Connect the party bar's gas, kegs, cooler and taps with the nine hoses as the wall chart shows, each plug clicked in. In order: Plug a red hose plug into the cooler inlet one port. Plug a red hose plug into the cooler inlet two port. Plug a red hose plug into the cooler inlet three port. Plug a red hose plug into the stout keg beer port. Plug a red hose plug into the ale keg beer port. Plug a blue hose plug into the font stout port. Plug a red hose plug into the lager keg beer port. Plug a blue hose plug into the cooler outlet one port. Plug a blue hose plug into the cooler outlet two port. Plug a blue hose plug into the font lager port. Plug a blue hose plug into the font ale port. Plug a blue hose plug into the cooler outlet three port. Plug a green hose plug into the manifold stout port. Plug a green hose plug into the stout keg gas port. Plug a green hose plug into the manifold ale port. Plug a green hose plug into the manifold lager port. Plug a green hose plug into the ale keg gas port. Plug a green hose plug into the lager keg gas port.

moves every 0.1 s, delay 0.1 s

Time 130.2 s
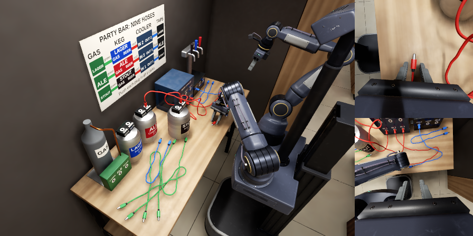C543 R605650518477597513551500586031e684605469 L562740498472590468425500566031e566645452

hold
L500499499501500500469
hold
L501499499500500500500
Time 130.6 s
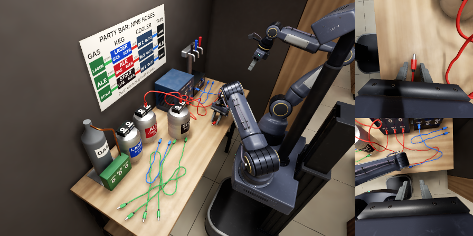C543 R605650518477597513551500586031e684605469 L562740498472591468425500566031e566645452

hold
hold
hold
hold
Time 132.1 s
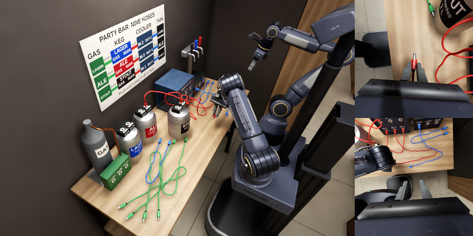C543 R605650518477597513551500586031e684605469 L558715489481596478423500564014e556622434

L484467463507492494500
L482467462507492494500e480471447
L480469461507492495500e483475445
L479471460506492495500
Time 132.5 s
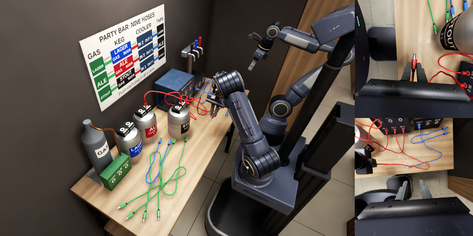C543 R605650518477597513551500586031e684605469 L552703475490599486417499556014e550611417

L478471460507491495500
L476473461508491495500
L475475462508491496500
L472475461508490496500
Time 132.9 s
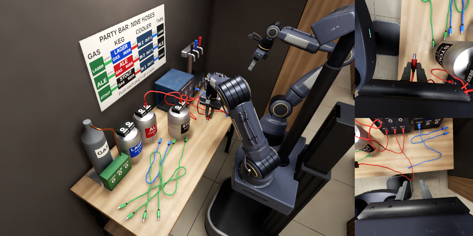C543 R605650518477597513551500586031e684605469 L541690457499600498410500543014e548600386

L471476463509490496500
L469477464510490496500
L467478466510489496500
L464479468511489497500
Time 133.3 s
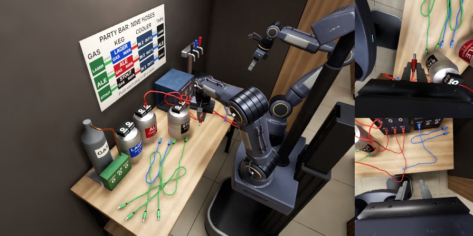C543 R605650518477597513551500586031e684605469 L529682443503599511405500531014e553597370

L461481471512489497500
L459482473513488497500
L456483476513487498500
L455484480513487499500
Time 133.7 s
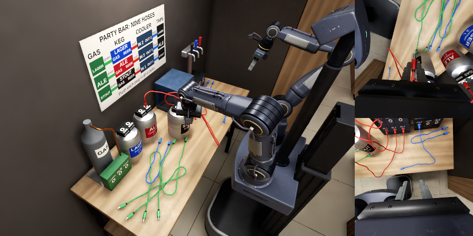C543 R605650518477597513551500586031e684605469 L512674431504595530401500514014e559597358

L455486485514488500500
L453488489514488500500
L453490494514488501500
L451491498515488501500
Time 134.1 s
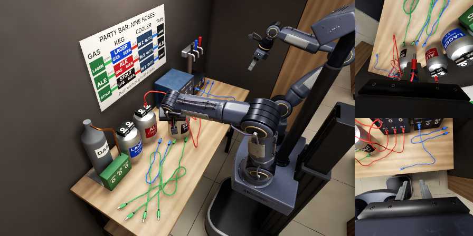C543 R605650518477596513551500586031e684605469 L489668425496586551400500493014e556598356

L452492501515488502500
L452493505514488503500
L452495509514487504500e476511500
L452496513514487504500
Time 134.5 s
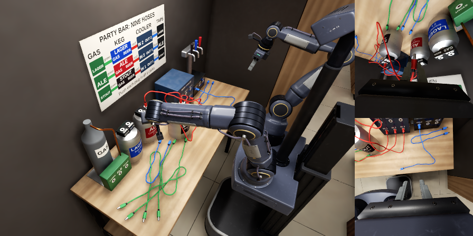C543 R605650518477596513551500586031e684605469 L471665426485575565402500478014e550601358

L453497516514488504500
L453499519514488505500
L456502521514488506500
L460504521514488507500
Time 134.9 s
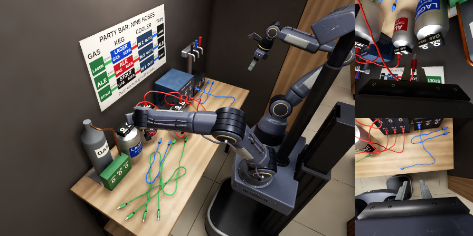C543 R605650518477597513551500586031e684605469 L450665433469559574408500461014e538607359

L469507519513488507500
L479510514510490506500
L489514508507493504500
L497514503
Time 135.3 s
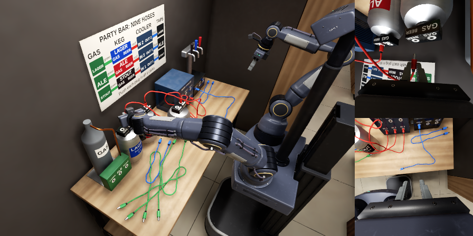C543 R605650518477597513551500586031e684605469 L437670440451543576416500446014e528616358

L501508501501499501500
L502502500
hold
hold
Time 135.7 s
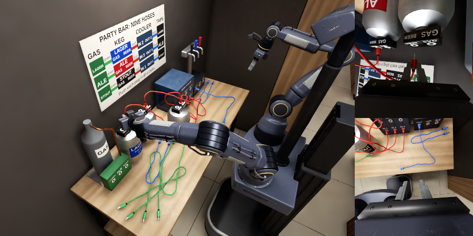C543 R605650518477597513551500586031e684605469 L437672441450542576416500446014e527618356

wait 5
L502499501
hold
hold
hold
